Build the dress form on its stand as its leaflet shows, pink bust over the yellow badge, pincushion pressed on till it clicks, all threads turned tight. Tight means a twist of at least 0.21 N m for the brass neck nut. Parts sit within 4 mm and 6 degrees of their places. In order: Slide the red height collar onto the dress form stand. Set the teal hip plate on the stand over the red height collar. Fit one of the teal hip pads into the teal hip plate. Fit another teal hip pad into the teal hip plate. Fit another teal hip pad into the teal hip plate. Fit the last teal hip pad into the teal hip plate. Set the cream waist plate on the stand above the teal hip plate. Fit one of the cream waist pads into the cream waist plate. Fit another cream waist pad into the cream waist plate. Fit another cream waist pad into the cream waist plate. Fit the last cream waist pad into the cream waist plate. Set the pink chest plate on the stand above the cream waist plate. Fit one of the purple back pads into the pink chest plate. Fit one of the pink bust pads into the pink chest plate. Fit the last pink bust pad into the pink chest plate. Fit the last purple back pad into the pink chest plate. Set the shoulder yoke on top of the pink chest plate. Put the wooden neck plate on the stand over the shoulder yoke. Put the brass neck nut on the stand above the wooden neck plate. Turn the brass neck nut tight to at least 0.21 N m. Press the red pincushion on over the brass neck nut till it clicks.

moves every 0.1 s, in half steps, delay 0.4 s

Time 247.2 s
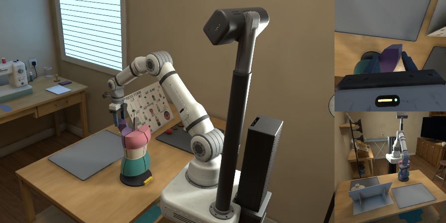C524 R442685617507600498536499593057e492582559

R534466459480440506500
R534466459482438506500
R534466459482438508500
R533466458481440510500
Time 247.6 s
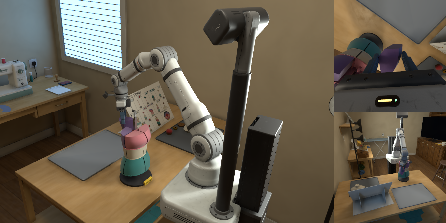C524 R448678609510599490494511599057e497575555

R533466458481442510500
R531468456481444512500
R528472451483450510500
R525480440486460509500
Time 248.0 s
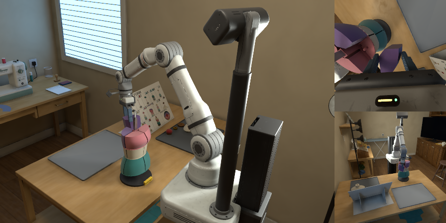C524 R455671600511598481452522585057e503570551

R517488436490474506500
R510496441495488503500
R505500460500496502500
R502502482
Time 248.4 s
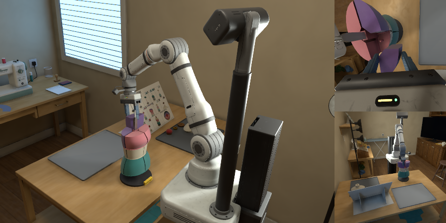C524 R461665591512596474423526559057e508564547

hold
hold
hold
R501504494500502500500
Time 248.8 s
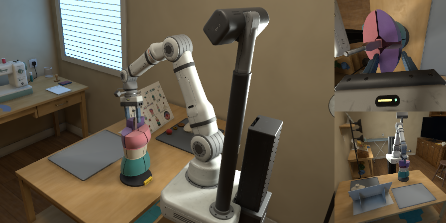C524 R463664580512595472418525551057e511560540

R500510490
R500518490500502500500
R501520494
R500520498
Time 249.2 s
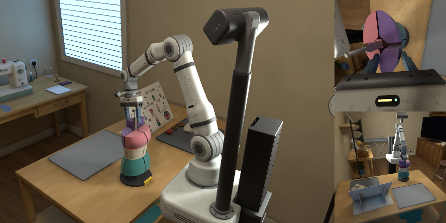C524 R463665580512595472418525551057e511560540

R500518500
R500512500
hold
hold
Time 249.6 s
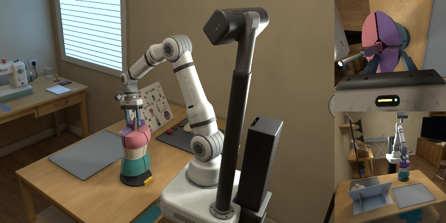C524 R464669579512595472419526552057e510561540

R500500500500500502510
R500500500500500502508
hold
hold
hold
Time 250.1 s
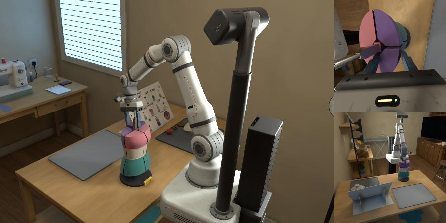C524 R464670579512595472419526552057e509561541

hold
R497480505
R494462515500502500500
R494452534502508499500
R496460552504516499500
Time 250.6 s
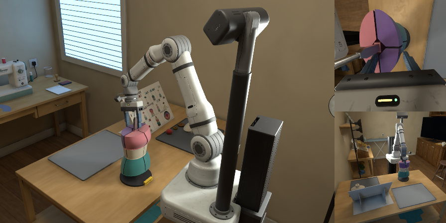C524 R464670579511595471419525552065e510561541

R497486580508532500500
R502514603512546501500
R510534622515554499500
R518538630515558499500
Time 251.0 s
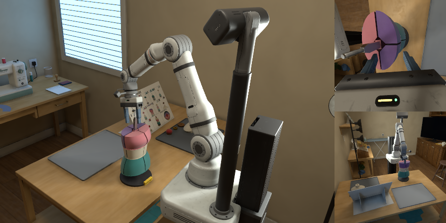C524 R463664582511595472420525554065e511560541

R528540632515560499500
R536540632514560501500
R545540630514560501500
R550540627514560501500
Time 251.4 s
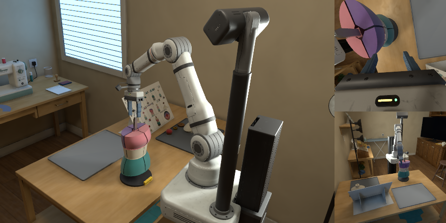C524 R463665601504597477438521576065e511565549

R559540625514560501500
R564542620514558503500
R573542616514558503500
R578540611514558503500
